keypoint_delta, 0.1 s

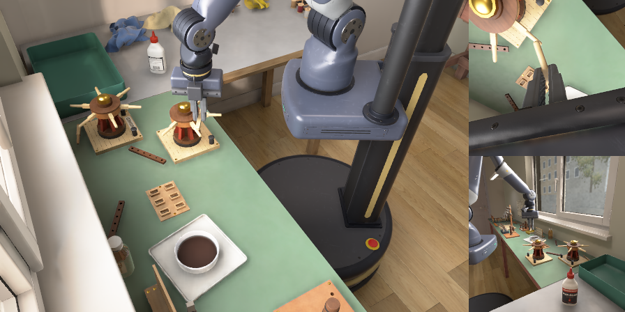R -79 643 763, 0 100 0, 100 0 -8, 8. Base. Camera 833, 0 72 70, 100 -1 0

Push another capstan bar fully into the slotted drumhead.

R476490548507501498491501504 B500500500
